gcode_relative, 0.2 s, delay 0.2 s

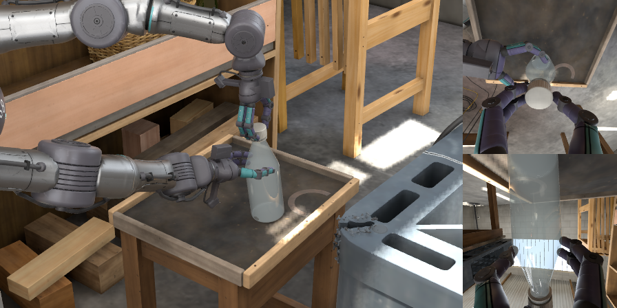R 499 151 597, 80 55 -23, -57 82 -6, 46, tips 0 -31 96, 8 28 97, -8 25 97. L 502 150 664, 13 1 -99, 63 77 9, 26, tips 0 19 95, 8 -20 96, -8 -18 96. Camera 384 -978 1261, 6 87 -49, 100 -7 0

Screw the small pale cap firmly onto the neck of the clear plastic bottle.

T1 G91 G1 X0.0 Y0.0 Z0.0 A0.0 B0.0 C0.0 S31.6
T2 G91 G1 X-0.1 Y0.0 Z0.4 A0.0 B0.0 C0.0 S38.1
